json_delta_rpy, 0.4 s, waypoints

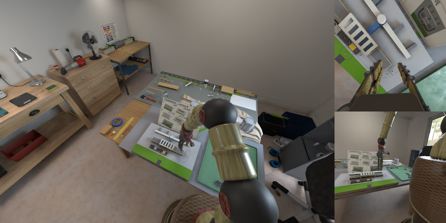R 531 119 122, 0 1 -100, 58 -81 -1, 49. Base. Camera 57 203 1048, 67 8 -73, 12 -99 0

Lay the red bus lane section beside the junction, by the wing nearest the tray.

{"arm": {"position": {"x": 6.3, "y": -147.6, "z": -0.1}, "rotation": {"roll": -0.5, "pitch": 0.0, "yaw": -24.8}}, "base": {"forward": 0.2, "left": 0.1, "turn_left": 0.0}}
